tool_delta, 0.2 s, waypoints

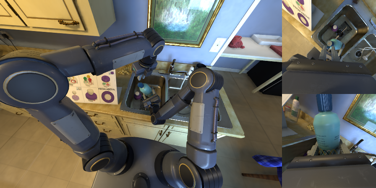R 51 536 435, -23 1 97, 82 -54 19, 60. L 1 363 392, -16 95 27, 86 0 51, 15. Base. Head 10 53. Camera 1586, 0 80 60, 100 0 0

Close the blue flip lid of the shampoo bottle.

R501501500500500539498 L472538488500500500497 B500500500 E500500
